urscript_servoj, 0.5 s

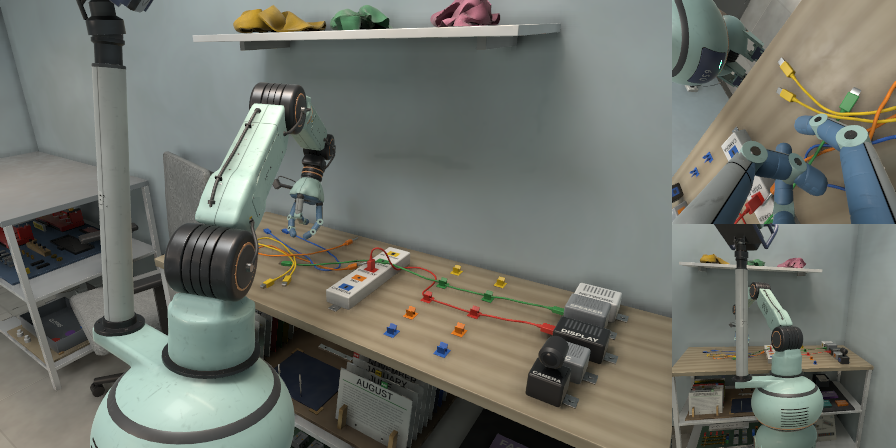R joints -23 43 70 3 93 9, 405 208 119, -57 -13 -81, 79 20 -58, 31, tips 0 29 103, 19 10 146, -18 10 147. Torso joints 228. Base. Camera -478 -604 622, 73 57 -37, 60 -80 -3
servoj([-0.4029, 0.7443, 1.2285, 0.0441, 1.6261, 0.1574])
rq_move(199)
set_thumb([0.000, 0.029, 0.103])
set_index([0.019, 0.010, 0.146])
set_middle([-0.018, 0.010, 0.147])
set_torso([0.228])
set_base([0.000, 0.000, 0.0000])

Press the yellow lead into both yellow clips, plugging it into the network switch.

servoj([-0.4622, 0.8844, 1.2005, -0.0231, 1.5984, 0.0997])
rq_move(200)
set_base([0.000, 0.000, -0.0002])
